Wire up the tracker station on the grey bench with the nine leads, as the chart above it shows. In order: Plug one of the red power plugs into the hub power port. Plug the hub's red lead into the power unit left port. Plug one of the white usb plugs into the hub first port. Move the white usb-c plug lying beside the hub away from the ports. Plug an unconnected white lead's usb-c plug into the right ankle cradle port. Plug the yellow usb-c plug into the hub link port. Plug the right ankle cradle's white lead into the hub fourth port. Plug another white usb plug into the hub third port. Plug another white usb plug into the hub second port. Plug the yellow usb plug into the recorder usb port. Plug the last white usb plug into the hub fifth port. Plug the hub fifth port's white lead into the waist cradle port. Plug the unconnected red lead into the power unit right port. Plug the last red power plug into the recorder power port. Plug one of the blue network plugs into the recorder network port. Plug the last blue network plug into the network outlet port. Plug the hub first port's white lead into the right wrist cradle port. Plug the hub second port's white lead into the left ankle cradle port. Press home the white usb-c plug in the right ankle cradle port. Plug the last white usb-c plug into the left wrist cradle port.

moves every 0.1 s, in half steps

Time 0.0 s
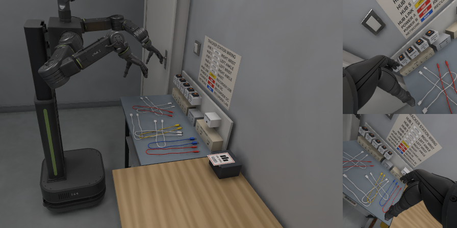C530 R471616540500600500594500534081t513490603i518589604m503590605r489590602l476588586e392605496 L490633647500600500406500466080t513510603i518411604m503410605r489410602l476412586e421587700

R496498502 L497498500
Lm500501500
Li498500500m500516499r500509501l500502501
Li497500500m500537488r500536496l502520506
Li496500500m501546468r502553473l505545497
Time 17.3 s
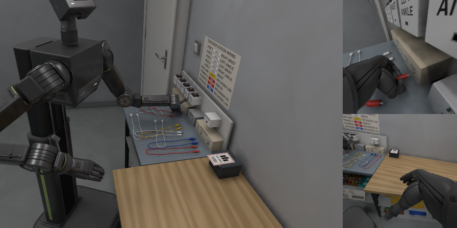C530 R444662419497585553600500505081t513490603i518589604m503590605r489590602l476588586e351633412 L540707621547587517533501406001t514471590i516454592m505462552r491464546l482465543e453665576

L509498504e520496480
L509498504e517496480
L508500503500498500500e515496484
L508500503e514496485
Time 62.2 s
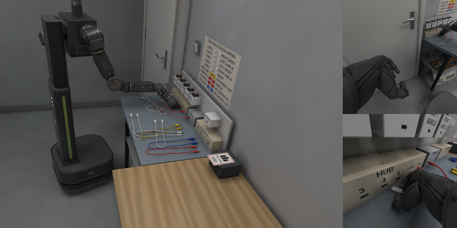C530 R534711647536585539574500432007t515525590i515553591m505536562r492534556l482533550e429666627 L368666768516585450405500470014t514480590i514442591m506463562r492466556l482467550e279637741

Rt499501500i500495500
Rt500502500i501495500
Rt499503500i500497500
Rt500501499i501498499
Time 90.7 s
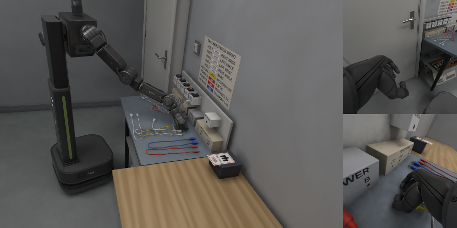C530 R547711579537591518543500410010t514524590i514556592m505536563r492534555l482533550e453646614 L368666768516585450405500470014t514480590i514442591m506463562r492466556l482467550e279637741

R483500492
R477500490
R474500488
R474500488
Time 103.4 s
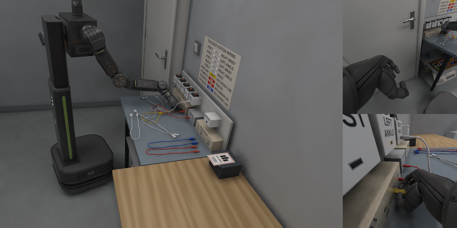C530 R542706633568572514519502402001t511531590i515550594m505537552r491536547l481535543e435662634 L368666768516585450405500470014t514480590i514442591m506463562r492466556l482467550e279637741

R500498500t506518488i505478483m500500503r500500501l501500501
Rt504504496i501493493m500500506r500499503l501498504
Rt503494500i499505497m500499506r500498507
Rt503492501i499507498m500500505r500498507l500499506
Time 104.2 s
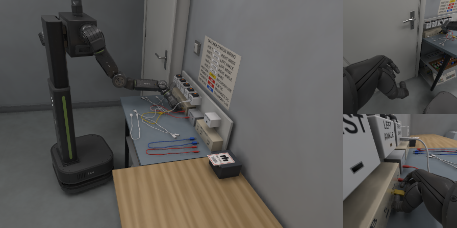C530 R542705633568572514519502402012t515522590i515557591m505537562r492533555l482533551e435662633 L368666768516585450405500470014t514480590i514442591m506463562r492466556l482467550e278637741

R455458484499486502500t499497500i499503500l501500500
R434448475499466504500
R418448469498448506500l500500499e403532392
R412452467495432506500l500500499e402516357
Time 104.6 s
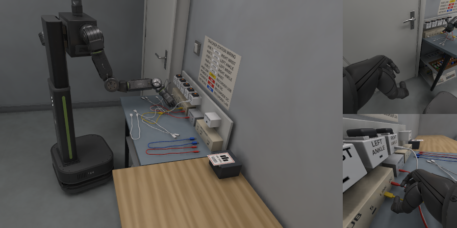C530 R532698630563574525535502406017t514519590i514560591m505537563r492533555l482533551e424668625 L368666768516585450405500470014t514480590i514442591m506463562r492466556l482467550e279637741

R411456468495422506500
R415462474492416507500
R416466475492412507500
R420470477492412507500
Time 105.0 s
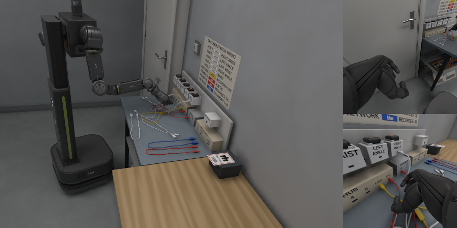C530 R520693626548577543566500425017t514519590i514560591m505537563r492533555l482533550e412665600 L368666768516585450405500470014t514480590i514442591m506463562r492466556l482467550e279637741

R421474478492410507500e475384316
R422480477491412506500e494356325
R422484477492412504500e514328338
R421490476492412504500
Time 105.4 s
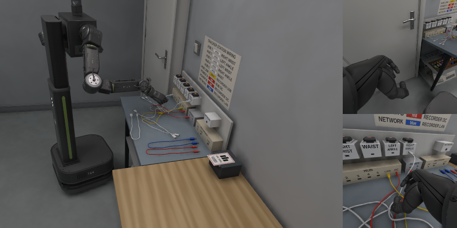C530 R506690622519581555595499468017t514519590i514560591m505537563r492533555l482533550e409647574 L367666768516585450405500470014t514480590i514442591m506463562r492466556l482467550e279637741

R422494477492414504500e571280388
R436496482493428502500e590296430
R451500488494444501500e576346465
R464504491494458501500e540422487
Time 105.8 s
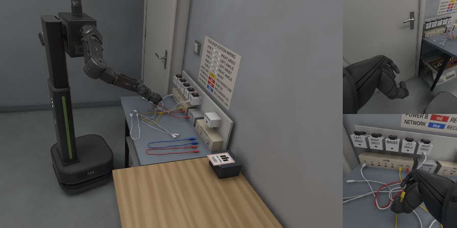C530 R496689619498583556600500503017t514519590i514560591m505537563r492533555l482533550e418617559 L367666768516585450405500470014t514480590i514442591m506463562r492466556l482467550e279637741

R469504492494464498500e495492496
R463504490494460498500e452548501
R444506485495448496500e428578506
R424512481495434496500
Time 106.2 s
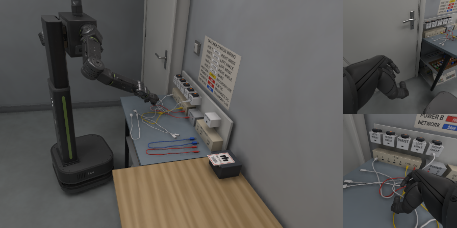C530 R488691616486585550596500527017t514519590i514560591m505537563r492533555l482533550e415619559 L368666768516585450405500470014t514480590i514442591m506463562r492466556l482467550e279637741

R410524477494428495500
R410534477494432495500
R430544483497450498500
R456544489498470499500
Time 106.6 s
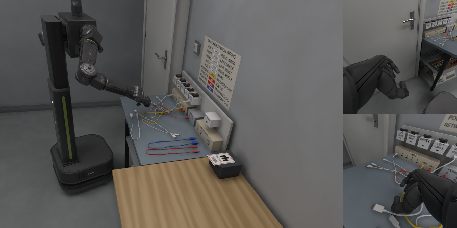C530 R475696613473587541582499557017t514519590i514560591m505537563r492533555l482533550e406628560 L367666768516585450405500470014t514480590i514442591m506463562r492466556l482467550e279637741

R478532493
R490518497
hold
hold
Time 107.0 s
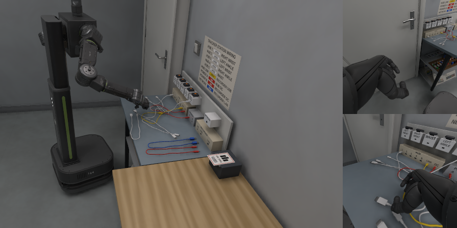C530 R473699612471587540580499560017t514519590i514560591m505537563r492533555l482533550e405630561 L368666768516585450405500470014t514480590i514442591m506463562r492466556l482467550e279637741

hold
hold
hold
R502500501
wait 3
R485508506
R472520511
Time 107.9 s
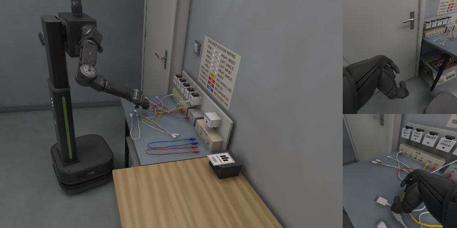C530 R473700612471587540580499560017t514519590i514560591m505537563r492533555l482533550e405630562 L368666768516585450405500470014t514480590i514442591m506463562r492466556l482467550e279637741

R455540516499498502500
R448554519e478516506
R458556516e484520511
R472550511
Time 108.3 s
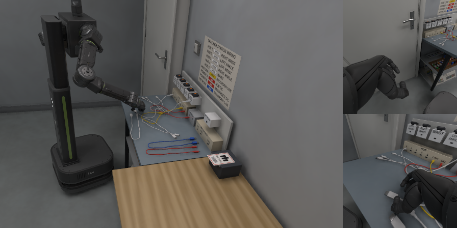C530 R466707615470587539580500561017t514519590i514560591m505537563r492533555l482533550e402633562 L367666768516585450405500470014t514480590i514442591m506463562r492466556l482467550e279637741

R486536505
R494524501
hold
R500506500
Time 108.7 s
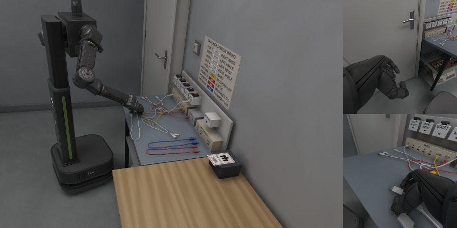C530 R465711616470587539580500561017t514519590i514560591m505537563r492533555l482533550e401635564 L367666768516585450405500470014t514480590i514442591m506463562r492466556l482467550e279637741

hold
Rt500503500i500498500
Rt500505500i500496500
Ri500496500
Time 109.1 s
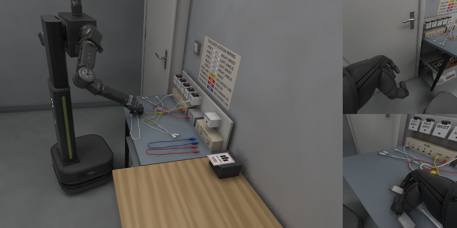C530 R465711615470587539580500561014t515521590i514558591m505537563r492533555l482533550e401635564 L367666768516585450405500470014t514480590i514442591m506463562r492466556l482467550e279637741

Ri501496500
Ri501496500
Rt500502500i501496500
Rt500502500i500496500
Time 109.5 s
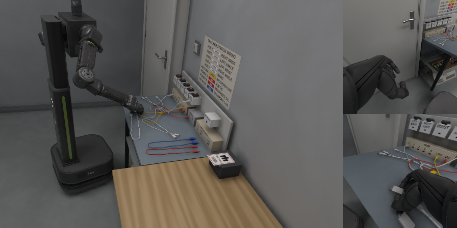C530 R465711615470587539580500561008t515524590i515553591m505537563r492533555l482533550e401635564 L367666768516585450405500470014t514480590i514442591m506463562r492466556l482467550e279637741

Rt500503500i500496500
Rt499503500i500496500
Rt499501499i500498499
Rt500506497i501493497m500500498r500501498l500500498
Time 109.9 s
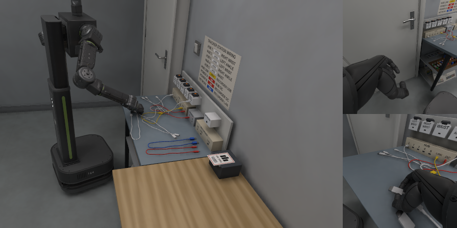C530 R465711616470587539580500561006t515525590i515551591m505537563r492533555l482533550e401635564 L367666768516585450405500470014t514480590i514442591m506463562r492466556l482467550e279637741

Rt501511495i502490494m500500497r500500497
Rt501508497i502492496l501500498
Rt500505498i501495498m500500497r500500498l501501498
Rr500500498
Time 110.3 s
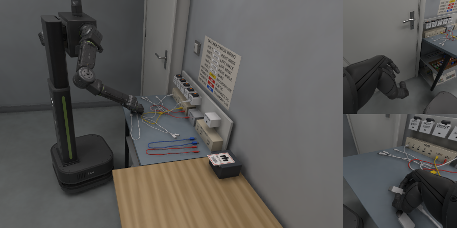C530 R465712615470587539580500561005t515526590i516550591m505537559r492534552l482533547e401636564 L367666768516585450405500470014t514480590i514442591m506463562r492466556l482467550e279637741

Rm500500497r500500498l500500498
Rr500500498l500500498
hold
Rm500500498r500500498l500500498
Rt500507498i501493497m500500498r500501498l500501498
R499494502t501510496i502490495m500500498
R498488503t501511496m500501498
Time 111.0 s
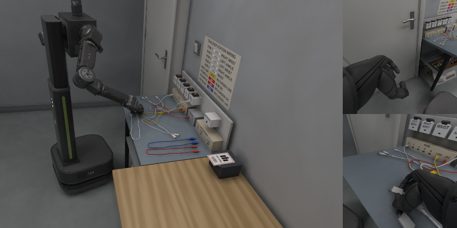C530 R465711616470587539580500561005t515526590i515550591m506537555r492534548l482534544e401635564 L367666768516585450405500470014t514480590i514442591m506463562r492466556l482467550e279637741

R494472508496506502500t501511495r500501499
R492458511490516503500i501489494
R487454518481536508500e494432465
R485458524478556513500t501514493i502486492r500501499e475452476
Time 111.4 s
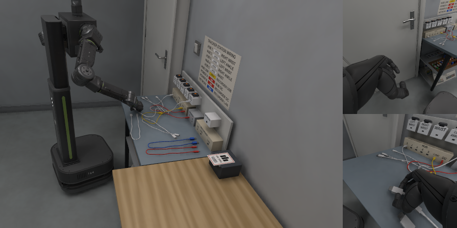C530 R464707616471589537584504555005t515526590i515550592m506538553r492535547l482535543e401629561 L368666768516585450405500470014t514480590i514442591m506463562r492466556l482467550e279637741

R484466531475570516500t502517491i503484490e434516508
R490474533477582518500t502519490i504482488e409574542
R499482532480588517500t503521488i505480486e406608569
R505490526482594517500t503523486i505479484
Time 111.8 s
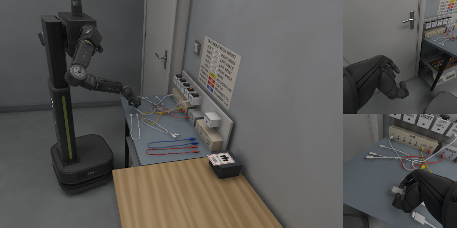C530 R461702621476590535597518519005t515526590i515550592m506538553r492536547l482535543e389635564 L367666768516585450405500470014t514480590i514442591m506463562r492466556l482467550e279637741

R511494526486594515500
R516498522492594511500e458600596
R522500521495592504500e468590599
R524502518498590496500e470584607
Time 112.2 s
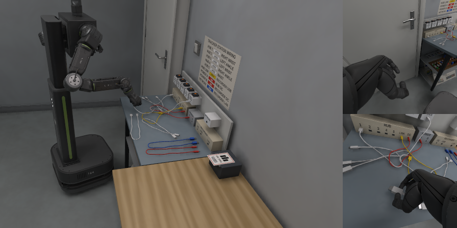C530 R464702625489591539592524470005t515527591i515550592m506538553r492536547l482535543e381651578 L367666768516585450405500470014t514480590i514442591m506463562r492466556l482467550e279637741

R524502518500590487500e467580620
R524502518499590482500e476566612
R527502520495590476500e494554595
R530502520490588470500e504550598
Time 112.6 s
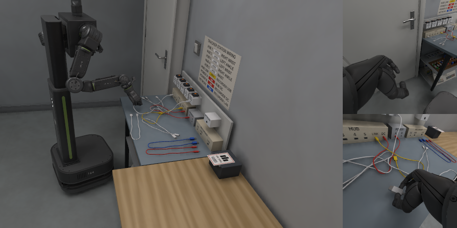C530 R468702628515591538570518430005t515526591i515550592m506538553r492536547l482535543e377661594 L367666768516585450405500470014t514480590i514442591m506463562r492466556l482467550e279637741

R540502523485584466500e512554624
R550502527482578467500e525554646
R570502537485558476500e554548635
R590502547491536486500e584538608
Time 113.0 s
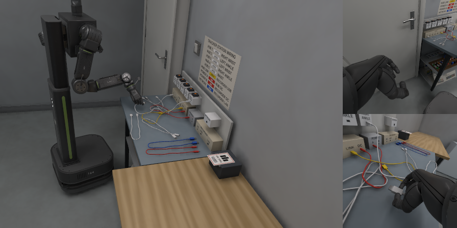C530 R476702630542589519536503407005t515526591i515550592m506538553r492536547l482535543e380669613 L367666768516585450405500470014t514480590i514442591m506463562r492466556l482467550e279637741

R607500550
R616500552
R620500550
R620500550
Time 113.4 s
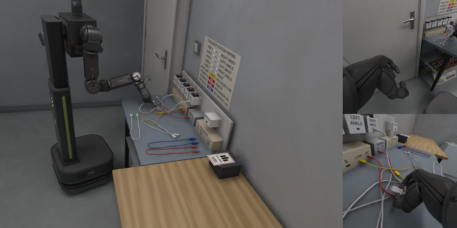C530 R493702638546588514529500404005t515526591i515550592m506538553r492536547l482535543e397673625 L368666768516585450405500470014t514480590i514442591m506463562r492466556l482467550e279637741

R620502550
R620504550
R619512544
R619520542e614464541
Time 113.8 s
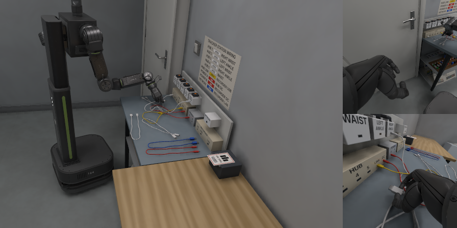C530 R512703646546588514529500404005t516526591i515550592m506538553r492536547l482535543e414671634 L368666768516585450405500470014t514480590i514442591m506463562r492466556l482467550e278637741

R606526535
R591524528e596460522
R567518518e570466513
R543510510
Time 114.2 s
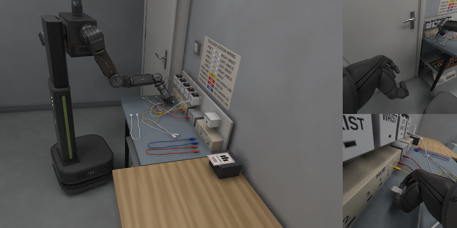C530 R527707651546588514529500404005t516526591i515550592m506538553r492536547l482535543e429665639 L368666768516585450405500470014t514480590i514442591m506463562r492466556l482467550e279637741

R523506502
R510502500t501522485i504480486m500500499
Rt500518489i503483490l500501499
Rt499513492i502487493m500501499r499501499
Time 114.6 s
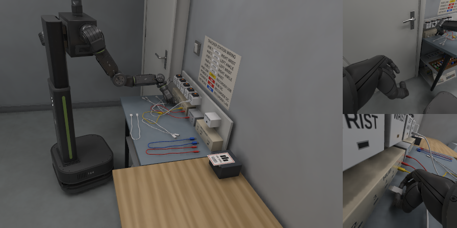C530 R530707652546588514530500404005t515527591i516550592m506538552r492536547l482535543e433663639 L368666768516585450405500470014t514480590i514442591m506463562r492466556l482467550e278637741

Rt500511494i501489494
hold
Rt502512495i498487493
hold
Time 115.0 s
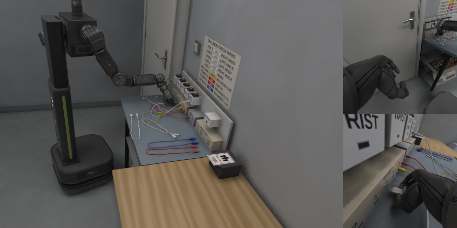C530 R530707652546588514530500405005t513527590i516550593m505539552r491537546l481536542e433663639 L368666768516585450405500470014t514480590i514442591m506463562r492466556l482467550e278637741

hold
hold
hold
R496498495504504498500
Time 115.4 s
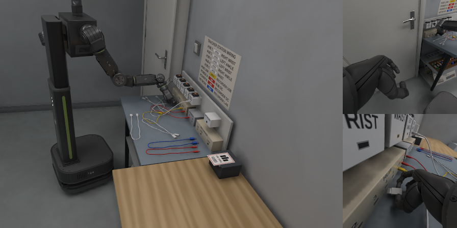C530 R530707652546588514530500405005t512526592i522548592m505539552r491537546l481536542e433663639 L368666768516585450405500470014t514480590i514442591m506463562r492466556l482467550e279637741

R498498493508510496500
R497496490512514494500
R499498492513514492500
R498498493
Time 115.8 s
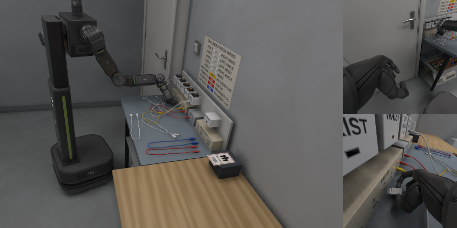C530 R530707651549586516524504403005t512526592i522548592m505539552r491537546l481536542e432664640 L368666768516585450405500470014t514480590i514442591m506463562r492466556l482467550e278637741

R498498496505506496500
hold
hold
hold
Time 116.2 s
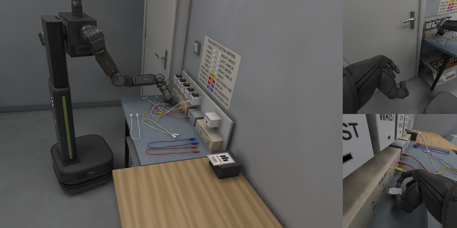C530 R530707651551585516522506403005t512526592i522548592m505539552r491537546l481536542e432664640 L368666768516585450405500470014t514480590i514442591m506463562r492466556l482467550e279637741

R501500498504500501500
R504502498506500502500
R506502499
R508500499
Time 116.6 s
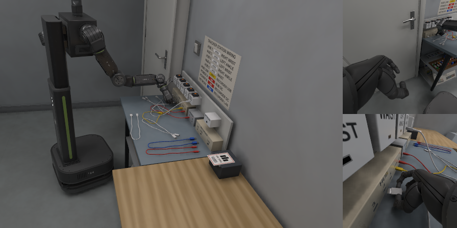C530 R530707651550585518522508403005t512526592i522548592m505539552r491537546l481536542e432664640 L368666768516585450405500470014t514480590i514442591m506463562r492466556l482467550e279637741

R507500500
R507500500
R509498502
R509498502
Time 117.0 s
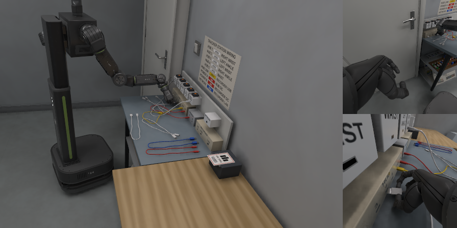C530 R532707651550585518522508403005t512526592i522548592m505539552r491537546l481536542e433663640 L368666768516585450405500470014t514480590i514442591m506463562r492466556l482467550e278637741

R507498500
hold
Rt505516491i496488492m500499501r500500501
Rt505518490i496486491
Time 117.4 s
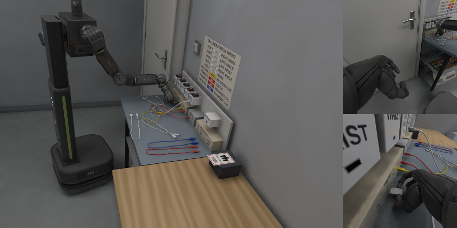C530 R532707652550585518522508403005t512526591i518549593m506538552r491537546l481536542e434662641 L368666768516585450405500470014t514480590i514442591m506463562r492466556l482467550e279637741

Rt505517491i498485490
Rt504513494i502487492
hold
Rt503514493
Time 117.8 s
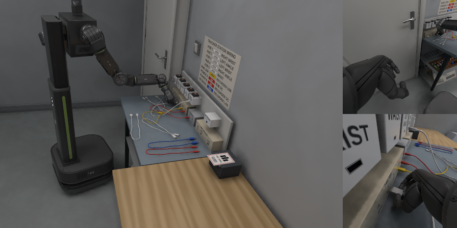C530 R533707652550585518522508403005t514526592i515549593m506538553r491537547l481536542e434662641 L368666768516585450405500470014t514480590i514442591m506463562r492466556l482467550e278637741

R495500496
R491500496
R488500496
R488500496
